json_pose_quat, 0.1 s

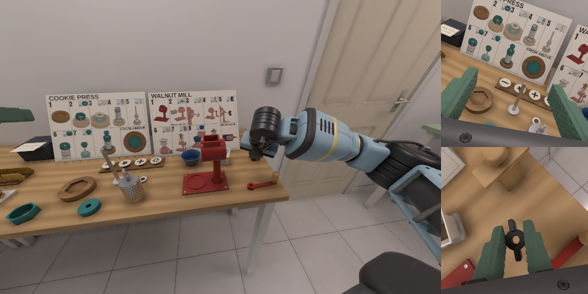R 580 -305 99, 46 -26 -85, -63 -77 -11, 21. L 536 249 341, 94 6 -34, 7 -100 0, 80. Base. Camera 204 -30 433, 78 -28 -55, -34 -94 0
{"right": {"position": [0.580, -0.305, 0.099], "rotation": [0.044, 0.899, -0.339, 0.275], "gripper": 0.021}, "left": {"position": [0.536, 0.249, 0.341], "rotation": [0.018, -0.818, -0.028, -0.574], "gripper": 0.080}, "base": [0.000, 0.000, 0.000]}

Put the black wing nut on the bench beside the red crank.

{"right": {"position": [0.589, -0.312, 0.061], "rotation": [0.083, 0.887, -0.364, 0.272], "gripper": 0.000}, "left": {"position": [0.536, 0.249, 0.340]}}
